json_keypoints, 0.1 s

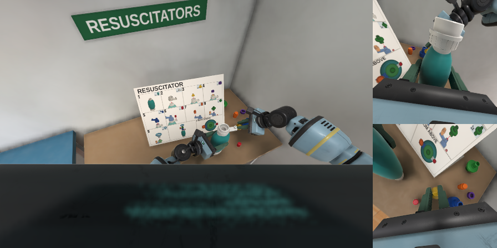R 500 -270 115, 41 41 -82, 91 -17 37, 15. L 418 -158 125, 45 -88 -17, -89 -46 0, 63. Base. Camera 82 0 694, 59 0 -81, 0 -100 0
{"right": {"points": [451.1, -319.0, 213.6, 483.7, -267.2, 108.9, 515.9, -273.3, 121.8]}, "left": {"points": [363.6, -53.3, 145.3, 380.8, -177.4, 125.1, 454.5, -139.5, 124.9]}, "base": [0.0, 0.0, 0.000]}

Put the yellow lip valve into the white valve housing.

{"right": {"points": [447.1, -314.7, 241.7, 482.9, -270.5, 134.7, 511.1, -264.6, 151.8]}, "left": {"points": [363.8, -53.1, 145.0, 382.4, -176.5, 124.4, 453.3, -140.0, 124.2]}, "base": [-0.1, 0.0, 0.000]}
